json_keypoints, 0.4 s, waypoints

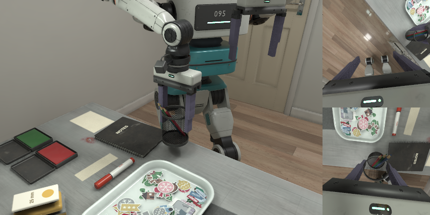R 484 -294 105, 1 0 -100, -83 -56 -1, 78. L 440 -35 277, 0 0 -100, 0 -100 0, 128. Camera 1111 -527 501, -85 26 -46, 29 96 0
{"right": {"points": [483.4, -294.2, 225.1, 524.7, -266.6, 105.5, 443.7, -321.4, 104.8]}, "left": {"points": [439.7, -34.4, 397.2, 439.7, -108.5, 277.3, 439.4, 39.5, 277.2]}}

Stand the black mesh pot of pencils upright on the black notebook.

{"right": {"points": [396.7, -381.1, 225.1, 428.2, -348.9, 105.0, 364.3, -413.4, 105.2]}, "left": {"points": [439.4, -34.5, 397.3, 439.5, -108.6, 277.4, 439.2, 39.4, 277.3]}}
